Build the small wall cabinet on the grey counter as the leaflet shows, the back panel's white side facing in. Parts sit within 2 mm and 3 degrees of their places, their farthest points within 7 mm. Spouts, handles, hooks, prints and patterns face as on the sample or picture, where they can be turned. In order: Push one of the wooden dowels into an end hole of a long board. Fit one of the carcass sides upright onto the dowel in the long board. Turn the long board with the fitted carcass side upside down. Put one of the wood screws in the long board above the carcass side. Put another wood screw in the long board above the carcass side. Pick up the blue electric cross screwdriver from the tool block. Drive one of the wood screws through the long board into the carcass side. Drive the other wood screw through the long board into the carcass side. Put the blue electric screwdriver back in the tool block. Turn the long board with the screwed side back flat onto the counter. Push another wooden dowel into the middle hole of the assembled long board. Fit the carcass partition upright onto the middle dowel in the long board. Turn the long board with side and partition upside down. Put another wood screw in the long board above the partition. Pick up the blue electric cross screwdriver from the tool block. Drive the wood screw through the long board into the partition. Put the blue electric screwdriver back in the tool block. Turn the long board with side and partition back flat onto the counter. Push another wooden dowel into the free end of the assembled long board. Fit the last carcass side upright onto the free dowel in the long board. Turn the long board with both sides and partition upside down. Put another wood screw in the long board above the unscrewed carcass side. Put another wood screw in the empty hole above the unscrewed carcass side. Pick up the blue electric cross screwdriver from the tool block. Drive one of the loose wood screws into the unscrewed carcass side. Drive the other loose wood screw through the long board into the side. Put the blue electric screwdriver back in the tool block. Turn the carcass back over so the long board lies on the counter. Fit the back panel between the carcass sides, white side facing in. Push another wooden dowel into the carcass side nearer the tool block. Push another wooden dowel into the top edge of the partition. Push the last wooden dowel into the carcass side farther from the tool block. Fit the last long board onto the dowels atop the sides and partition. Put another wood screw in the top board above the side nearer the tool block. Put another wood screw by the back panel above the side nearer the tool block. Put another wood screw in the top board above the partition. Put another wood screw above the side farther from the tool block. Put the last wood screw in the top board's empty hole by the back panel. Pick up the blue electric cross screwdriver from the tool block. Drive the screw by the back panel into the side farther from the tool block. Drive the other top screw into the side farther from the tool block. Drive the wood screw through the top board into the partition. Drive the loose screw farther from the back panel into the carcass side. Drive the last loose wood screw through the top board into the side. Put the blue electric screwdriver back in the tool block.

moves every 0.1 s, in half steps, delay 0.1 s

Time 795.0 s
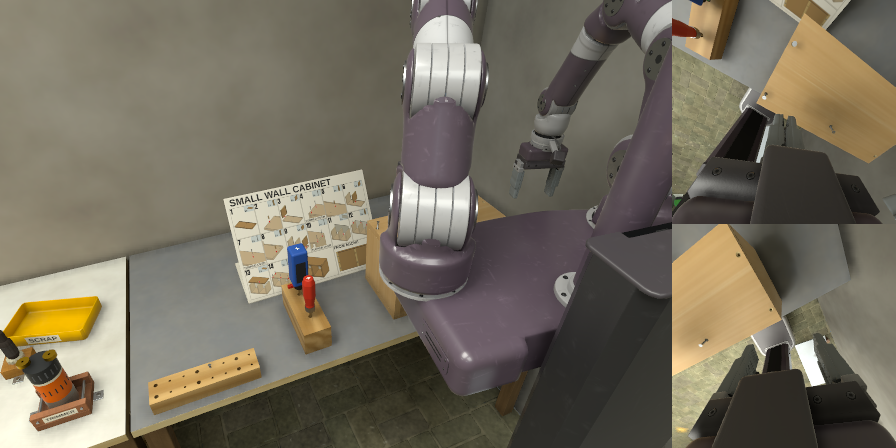C535 R620635476500600500600500507080e620522436 L545638458499600500573501568006e538522418

hold
hold
hold
hold
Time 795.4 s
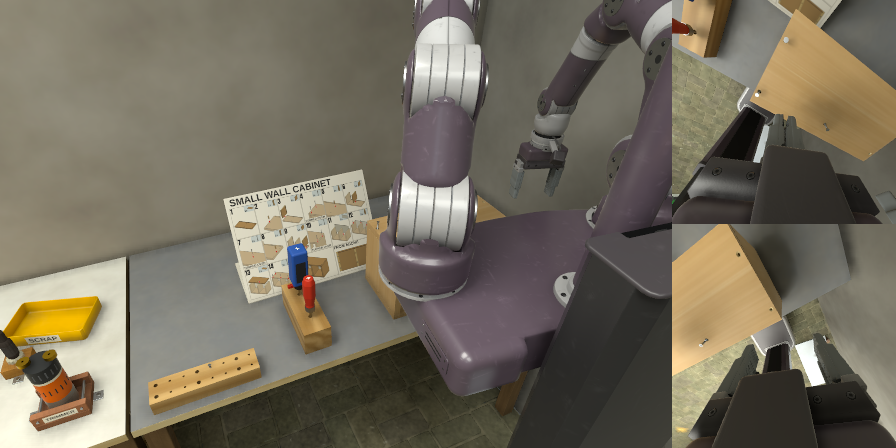C535 R619635476500600500600500507080e620522436 L546638459500600500573500568006e539523419

hold
L497500497
L495500497
hold
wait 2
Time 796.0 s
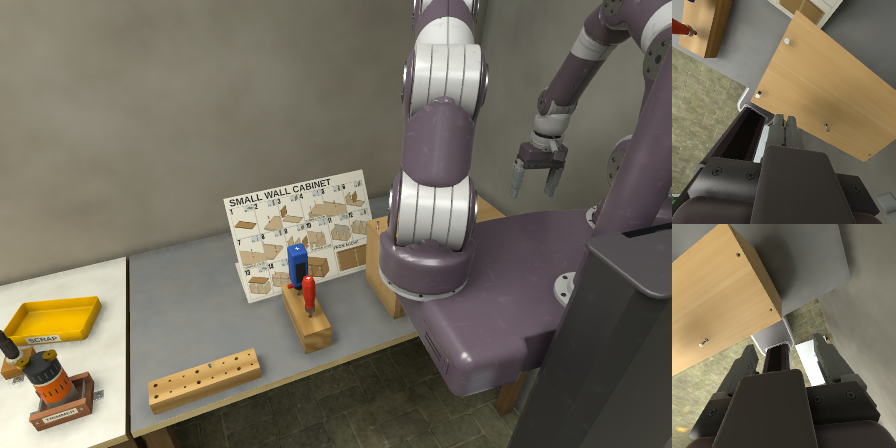C535 R619635476500600500600500507080e620522436 L546638459500600500573500568006e539523419

B501499496
B506498484
B512495468
B517492453
